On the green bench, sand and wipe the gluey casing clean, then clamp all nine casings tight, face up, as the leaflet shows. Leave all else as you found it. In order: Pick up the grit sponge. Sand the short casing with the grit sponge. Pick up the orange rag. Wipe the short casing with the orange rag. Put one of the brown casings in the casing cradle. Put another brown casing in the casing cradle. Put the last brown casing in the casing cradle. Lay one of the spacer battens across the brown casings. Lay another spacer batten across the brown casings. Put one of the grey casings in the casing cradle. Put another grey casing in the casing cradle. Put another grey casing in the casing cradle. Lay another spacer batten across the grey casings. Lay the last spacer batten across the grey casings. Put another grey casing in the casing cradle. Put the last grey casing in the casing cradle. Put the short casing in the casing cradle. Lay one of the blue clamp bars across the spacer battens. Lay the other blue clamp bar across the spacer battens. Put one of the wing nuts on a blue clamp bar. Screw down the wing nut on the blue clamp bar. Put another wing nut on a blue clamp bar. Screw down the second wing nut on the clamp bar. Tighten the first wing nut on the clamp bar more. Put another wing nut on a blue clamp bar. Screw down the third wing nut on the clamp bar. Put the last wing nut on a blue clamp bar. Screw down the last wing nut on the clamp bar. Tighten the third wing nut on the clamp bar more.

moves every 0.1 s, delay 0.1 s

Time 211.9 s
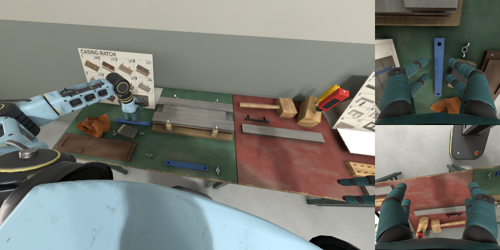C558 R610581251500600500404500527112t519434631i519566631m481566631r481434631e610540176 L432638348500600500486500401034t518525631i519475631m481475631r481525631e388564288 E516558

L499525499500500500500e505506505
L499521499
L500518499
L500513498
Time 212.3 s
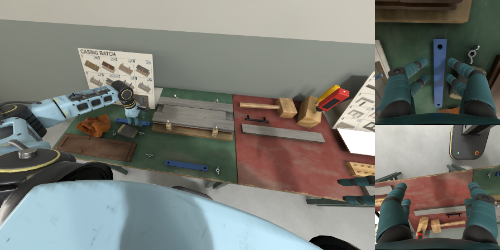C558 R610581251500600500404500527112t519434631i519566631m481566631r481434631e610540176 L432647348500600500486500401034t518525631i519475631m481475631r481525631e390566289 E516558

hold
hold
Lt500494500i500506500m500506500r500494500
Lt500497500i500502500m500503500r500498500
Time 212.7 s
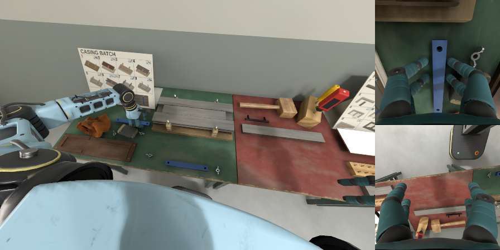C558 R610581251500600500404500527112t519434631i519566631m481566631r481434631e610540176 L432650348500600500486500401034t518525631i519475631m481475631r481525631e391568290 E516558

Lt500494498i500510497m500510497r500490497
Lt500495500i500505500m500505500r500495500
hold
Lt500501501i500499501m500500501r500501501
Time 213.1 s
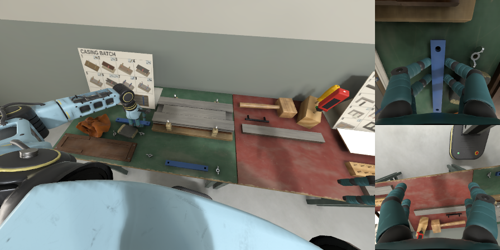C558 R610581251500600500404500527112t519434631i519566631m481566631r481434631e610540176 L432650348500600500486500401022t518519631i519481630m481481631r481519630e391568290 E516558

Lt500496498i500508497m500509497r500491497
Lt500490496i500517493m500518493r500483493
Lt500487495i500521491m500522490r500479491
hold
Li500519492m500520491
hold
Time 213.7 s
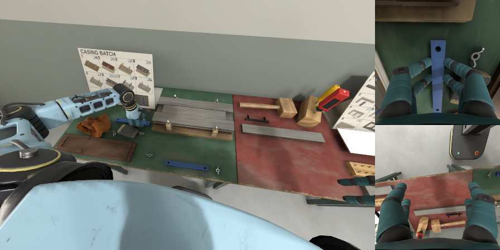C558 R610581251500600500404500527112t519434631i519566631m481566631r481434631e610540176 L432650348500600500486500401018t518518630i519483630m481483630r481518630e391568290 E516558

hold
L500488500
L500475500500502500500
L502462499500507500500
L504456498500514500500
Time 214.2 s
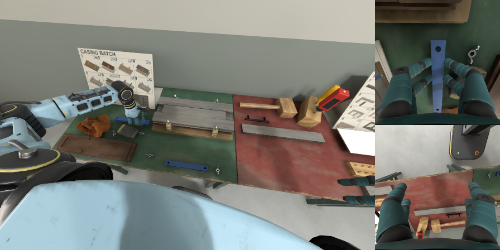C558 R610581251500600500404500527112t519434631i519566631m481566631r481434631e610540176 L432645348500600500485500401018t518518630i519483630m481483630r481518630e390566289 E516558

L506458499500519500500
L508463499500522500500
L508467499500524500500
L508469499500524500500
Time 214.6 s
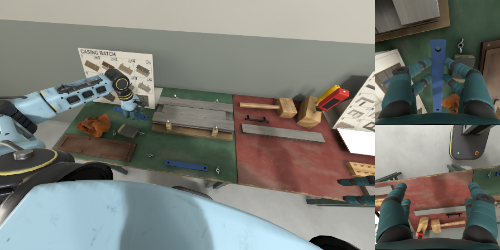C558 R610581251500600500404500527112t519434631i519566631m481566631r481434631e610540176 L434631348500600500463500407018t518518630i519483630m481483630r481518630e388562288 E516558

L509471499500524500500
L511473499500524500500
L514477499500524501500
L517481499499524501500
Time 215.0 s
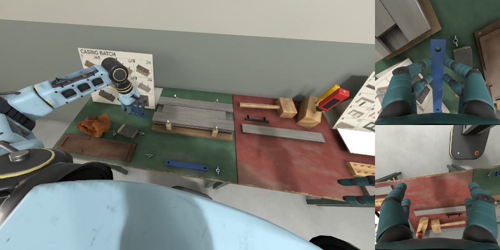C558 R610581251500600500404500527112t519434631i519566631m481566631r481434631e610540176 L437621348500600501438501422018t518518630i519483630m481483630r481518630e388560289 E516558

L521485499499524500500
L523489498500524500500
L526493498500524500500
L529496497500524500500
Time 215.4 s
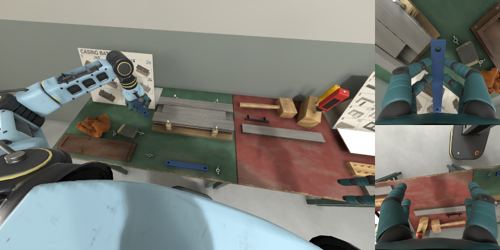C558 R610581251500600500404500527112t519434631i519566631m481566631r481434631e610540176 L445616348500600500418500443018t518518630i519483630m481483630r481518630e391561292 E516558

L531498498500524500500
L531499498500524500500
L531500499500524501500
L531499499499524501500
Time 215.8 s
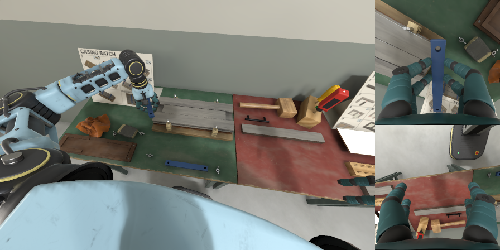C558 R610581251500600500404500527112t519434631i519566631m481566631r481434631e610540176 L455616347500600500405499469018t518518630i519483630m481483630r481518630e396565298 E516558

L532499498499524501500
L532500498498523502500e524503519
L532501498499522502500e526504518
L532503498498520502500e527505517
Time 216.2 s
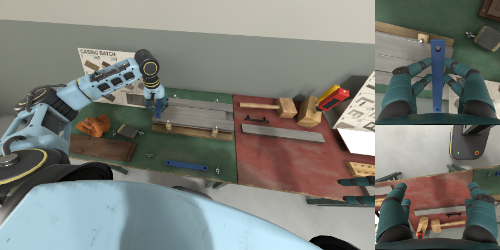C558 R610581251500600500404500527112t519434631i519566631m481566631r481434631e610540176 L466616347497600498400497497018t518518630i519483630m481483630r481518630e404568304 E516558

L530508498499515501500
L526512498
L517510498500504500500
hold
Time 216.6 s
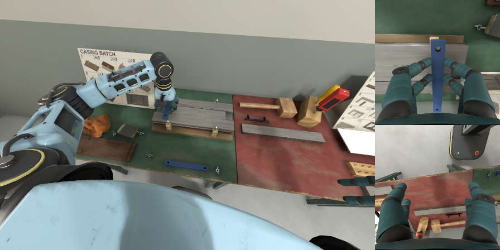C558 R610581251500600500404500527112t519434631i519566631m481566631r481434631e610540175 L476619347495600497401495514018t518518630i519483630m481483630r481518630e413570309 E516558

hold
hold
hold
hold
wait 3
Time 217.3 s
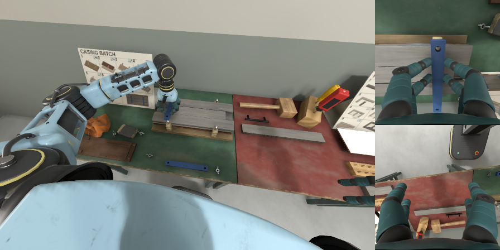C558 R610581251500600500404500527112t519434631i519566631m481566631r481434631e610540175 L478619347495600497401496515018t518518630i519483630m481483630r481518630e414570310 E516558

hold
hold
L499500500
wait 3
L499500499
L499502499
L499505499
L499506499
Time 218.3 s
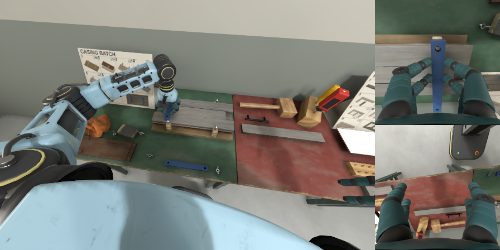C558 R610581251500600500404500527112t519434631i519566631m481566631r481434631e610540175 L477620347495600497401496515018t518518630i519483630m481483630r481518630e414571310 E516558

L499506499
L499505499
L499506499
L499506500
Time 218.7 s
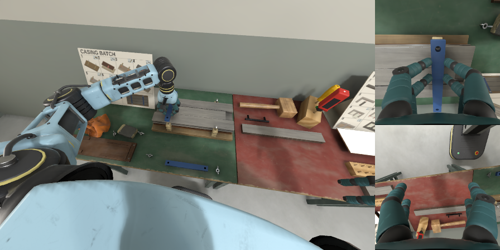C558 R610581251500600500404500527112t519434631i519566631m481566631r481434631e610540175 L477622347495600497401496515018t518518630i519483630m481483630r481518630e414571309 E516558

L500506500i500518492r500479490
L500506500
L500506500
L499506500
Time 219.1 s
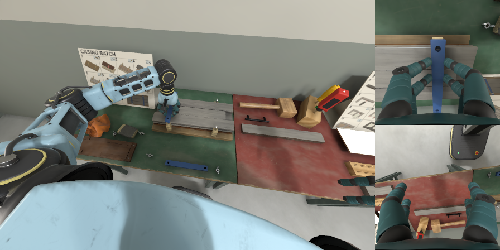C558 R610581251500600500404500527112t519434631i519566631m481566631r481434631e610540176 L478625347495600497401496515018t518518630i519483630m481483630r481518630e415572310 E516558

L499506500
L499507500
hold
L499500500
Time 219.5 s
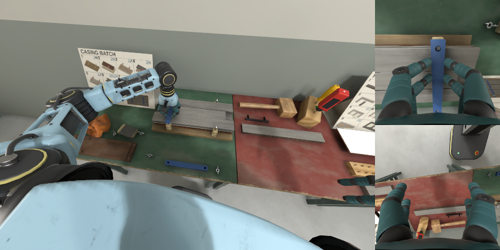C558 R610581251500600500404500527112t519434631i519566631m481566631r481434631e610540176 L478626347495600498401496514018t518518630i519483630m481484630r481518630e415573309 E516558

Lr500480491
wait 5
L499499500
L500497500500499500500
L500495500
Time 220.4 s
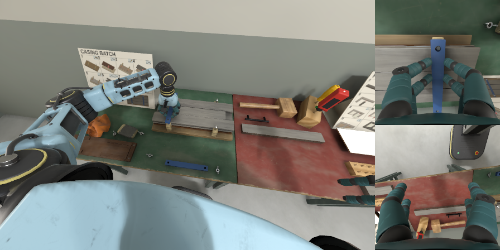C558 R610581251500600500404500527112t519434631i519566631m481566631r481434631e610540176 L478626347495600498401496515018t518518630i519483630m481484630r481518630e415573309 E516558

L500493500
L500495501
L500499501
L500503500500500500500
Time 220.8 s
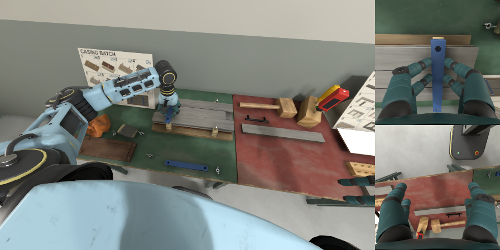C558 R610581251500600500404500527112t519434631i519566631m481566631r481434631e610540176 L478625347495600497401496514018t518518630i519483630m481483630r481518630e415572309 E516558

L500505500
L500505500
L500505500
L500505500
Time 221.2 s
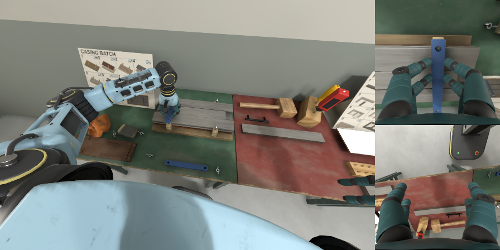C558 R610581251500600500404500527112t519434631i519566631m481566631r481434631e610540176 L478626347495600497401496514018t518518630i519483630m481484630r481518630e415573309 E516558

hold
L500500500
hold
hold
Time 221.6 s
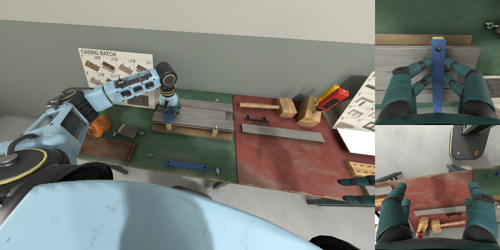C558 R610581251500600500404500527112t519434631i519566631m481566631r481434631e610540176 L478626347495600498401496514018t518518630i519484630m481484630r481518630e415573310 E516558

hold
L500500500
hold
L500499500
L500497500
L500495500499500500500
L500494500
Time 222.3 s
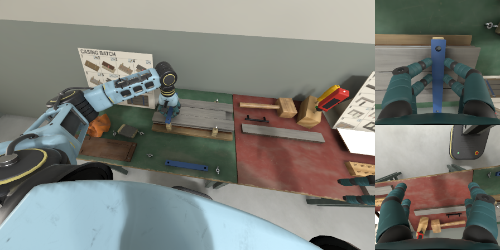C558 R610581251500600500404500527112t519434631i519566631m481566631r481434631e610540176 L478626347495600497401496514018t518518630i519484630m481484630r481518630e415573309 E516558

hold
L501499500
L500502500
L500504500
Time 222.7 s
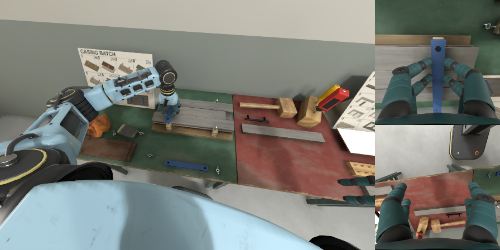C558 R610581251500600500404500527112t519434631i519566631m481566631r481434631e610540176 L478625347495600496401496514018t518518630i519484630m481484630r481518630e415573309 E516558

L500505500
L501506500
L501505500
hold
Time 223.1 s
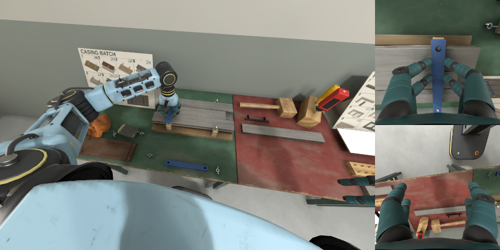C558 R610581251500600500404500527112t519434631i519566631m481566631r481434631e610540176 L478627347495600497401496514018t518518630i519484630m481484630r481518630e415573309 E516558

hold
hold
L500502499501500499500
L499503499502500497500
L498503498503500496500
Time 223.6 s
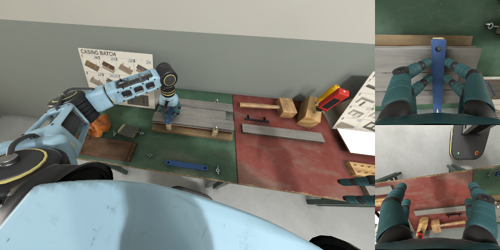C558 R610581251500600500404500527112t519434631i519566631m481566631r481434631e610540176 L478627347495600496401496514018t518518630i519484630m481484630r481518630e415574309 E516558

L498503498502500496500t500491496i500513495m500514494r500484494
Lt500497499i500505498m500505498r500495498
L498500498501500498500t500501500i500499500m500499500r500501500
Lt500503500i500497500m500497500r500503500
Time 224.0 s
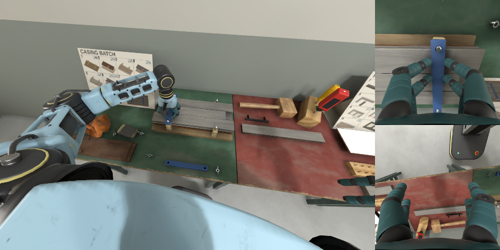C558 R610581251500600500404500527112t519434631i519566631m481566631r481434631e610540176 L478629347499600499401499514019t518518630i519483630m481483630r481518630e413574307 E516558

L499500499t500504500i500496500m500496500r500504500
L500500499500500500500
Li500497500m500497500r500501500
Lt500502501i500497501m500497501r500502501
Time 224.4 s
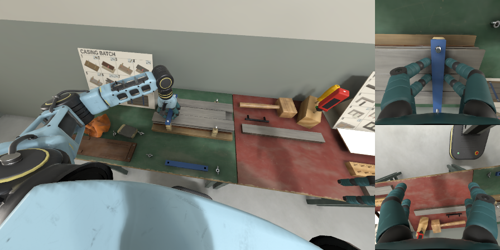C558 R610581251500600500404500527112t519434631i519566631m481566631r481434631e610540176 L477629346500600499401500514027t518522630i519479630m481479630r481522630e412574307 E516558

Li500497501m500497501
Lr500502501
Lt500501500m500498500
Li500499500m500498500
Lm500497500
hold
L499498499
L499489499
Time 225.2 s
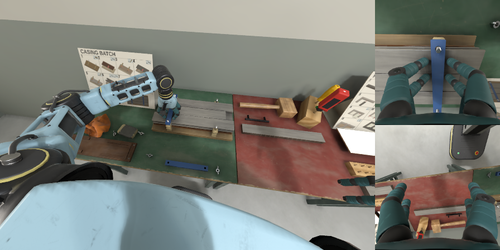C558 R610581251500600500404500527112t519434631i519566631m481566631r481434631e610540176 L477629346500600499401500514033t518525631i519476631m481476631r481524631e412574307 E516558

L500479498500499500500
L502474491501494500500
L505475483501487500500m500501500
L508480475500482500500
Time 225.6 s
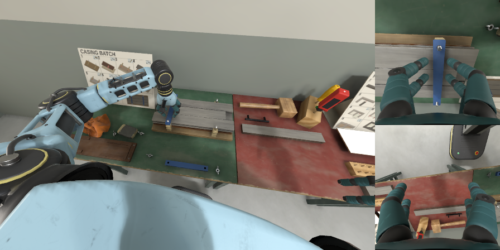C558 R610581251500600500404500527112t519434631i519566631m481566631r481434631e610540175 L478622345500600500401500510033t518525631i519476631m481474631r481524631e411572307 E516558

L510483471499479500500i500499500
L510487469499478500500
L510489468499477500500
L510492468500477500500
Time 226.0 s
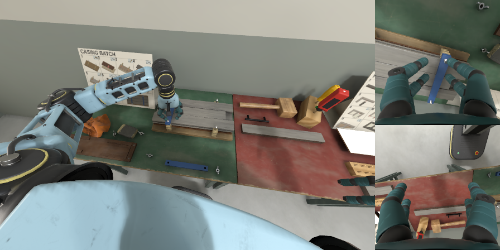C558 R610581251500600500404500527112t519434631i519566631m481566631r481434631e610540176 L481616335500600500401500485034t518525631i519475631m481475631r481524631e411572307 E516558

L510495469500477500500
L510500469499477500500
L510504469499476500500
L510508469499477500500
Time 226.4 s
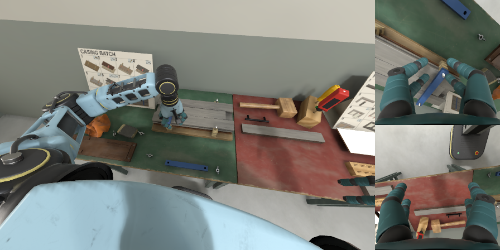C558 R610581251500600500404500527112t519434631i519566631m481566631r481434631e610540176 L485615325500600500409500458034t518525631i519475631m481475631r481524631e412574307 E516558

L510510468499477500500
L510512469500477499500
L510514469500477499500
L510515469500477499500e508513496
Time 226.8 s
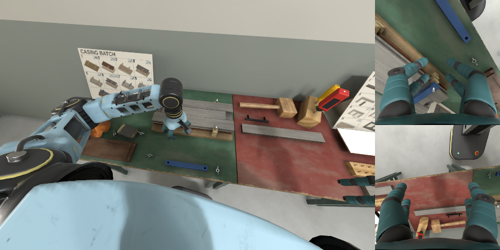C558 R610581251500600500404500527112t519434631i519566631m481566631r481434631e610540176 L489619314500600500424500435034t518525631i519475631m481475631r481524631e414579306 E516558

L510515469499477500500e509509499
L510514469499477500500e509505502
L510514469500477500500e510508500
L510514469500477500500e512513497
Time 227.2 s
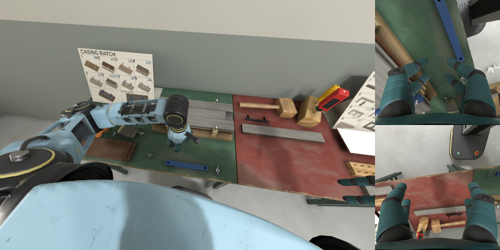C558 R610581251500600500404500527112t519434631i519566631m481566631r481434631e610540176 L493624303500600500445500416034t518525631i519475631m481475631r481524631e417582306 E516558

L510514469500477499500
L510514469499477499500
L509514471499478499500e513514495
L507511475500482500500e511508499
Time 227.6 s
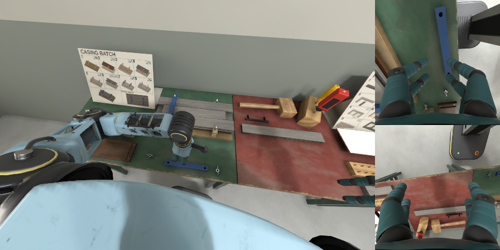C558 R610581251500600500404500527112t519434631i519566631m481566631r481434631e610540176 L497629293500600500470500404034t518525631i519475631m481475631r481524631e422588304 E516558

L505508482500487500500e509503501
L502504489500492500500e505501501
hold
hold
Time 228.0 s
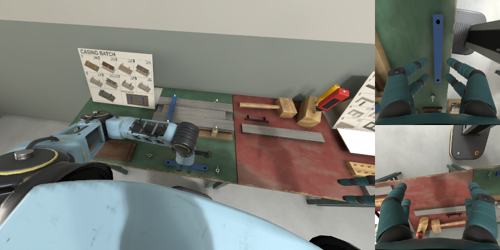C558 R610581251500600500404500527112t519434631i519566631m481566631r481434631e610540176 L499632287500600500486500401034t518525631i519475631m481475631r481524631e425590304 E516558

L499500499
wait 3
L499511499
L499523499
L499534499
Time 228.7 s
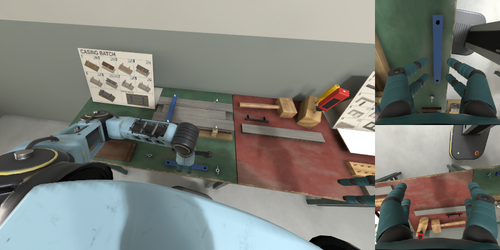C558 R610581251500600500404500527112t519434631i519566631m481566631r481434631e610540176 L499633287500600500486500401034t518525631i519475631m481475631r481524631e425590304 E516558

L500538500
L499535500
L499528500
L499517499
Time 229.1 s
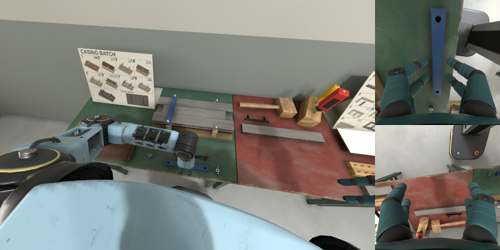C558 R610581251500600500404500527112t519434631i519566631m481566631r481434631e610540176 L499645287499600500486500401034t518525631i519475631m481475631r481524631e424593301 E516558

L499508499
L499502499
L499500499500500499500t500495500i500505500m500505500r500494500
Li500504500m500504500r500497500
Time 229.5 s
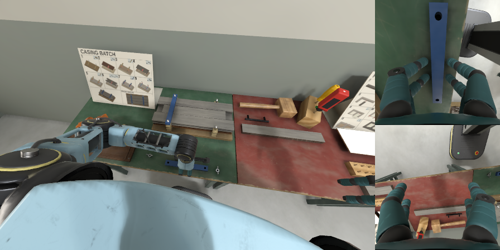C558 R610581251500600500404500527112t519434631i519566631m481566631r481434631e610540176 L499650287500600500486500401034t518525631i519475631m481475631r481524631e424594299 E516558

Lt500496499i500507498m500507498r500492498
Lt500496500i500504500m500504500r500496500
Lt500496500i500504500m500504500r500496500
Lm500498501r500502501
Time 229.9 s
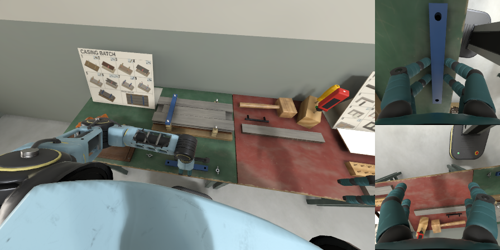C558 R610581251500600500404500527112t519434631i519566631m481566631r481434631e610540176 L499650287500600500486500401023t518520630i519480630m481481630r481519630e424594299 E516558

Lt500498499i500503499m500504499r500496499
Lt500493497i500512495m500513495r500487495
Lt500488495i500520492m500522491r500479491
Lt500487495i500521491m500521491r500479491
hold
Li500519492
